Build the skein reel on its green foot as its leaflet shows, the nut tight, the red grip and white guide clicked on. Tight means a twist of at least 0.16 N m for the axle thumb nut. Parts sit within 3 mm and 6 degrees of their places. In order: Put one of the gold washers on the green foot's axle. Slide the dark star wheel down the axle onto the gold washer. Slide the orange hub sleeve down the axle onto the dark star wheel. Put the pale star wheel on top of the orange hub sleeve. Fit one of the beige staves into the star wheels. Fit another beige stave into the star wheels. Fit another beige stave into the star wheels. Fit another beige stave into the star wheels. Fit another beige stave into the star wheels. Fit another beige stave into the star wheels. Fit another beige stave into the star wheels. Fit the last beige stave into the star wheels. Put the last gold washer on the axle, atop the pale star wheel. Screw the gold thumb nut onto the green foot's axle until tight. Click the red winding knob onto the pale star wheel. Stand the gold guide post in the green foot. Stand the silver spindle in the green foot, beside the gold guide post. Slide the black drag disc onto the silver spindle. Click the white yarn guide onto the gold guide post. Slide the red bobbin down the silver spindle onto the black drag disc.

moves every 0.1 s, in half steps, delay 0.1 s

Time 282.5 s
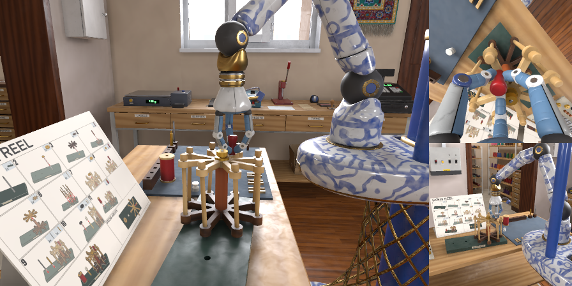C516 R513554422503600500511500401009t500484646i509507645m491506645e567447461

Ri479483484
hold
hold
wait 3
R502496501t500524486i480482483m521482483
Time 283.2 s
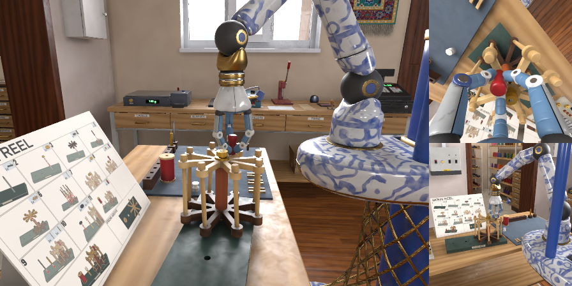C516 R513553422503600500511500401010t500484646i509507645m490506645e567446461

R502492501
R502490501
R502490501
R501502503
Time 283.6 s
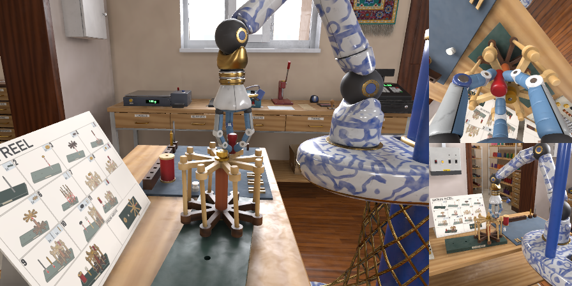C516 R513552422503600500511500401010t500484646i509507645m490506646e568446461

Ri481482484
hold
hold
hold
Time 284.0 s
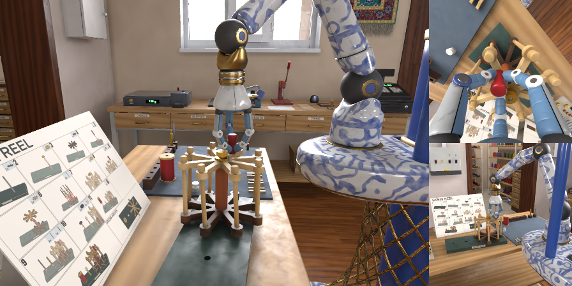C516 R513553422503600500511500401010t500484646i509507645m490506646e568446461

hold
R498500503501492498500t500523487i483482486m520483484
R494502506501482498500t500521488i485483488m518484486
R494502506499480497500t500520489i487483489m516485487
R494502506501482498500t500519489i488484489m515485488
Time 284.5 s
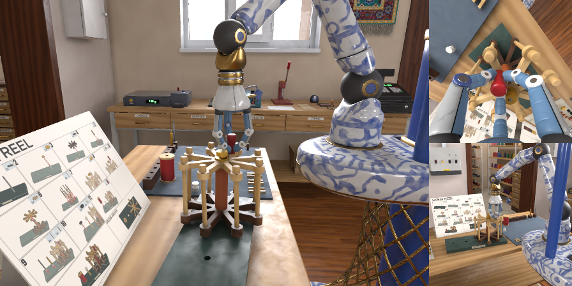C516 R513553423504600501517500401010t500484646i509507645m490506646e567447462

R497502505500488500500t500519490i489484490m515486489
R501502503500496500500t500518490m514486489
Ri490485491m513486490
hold
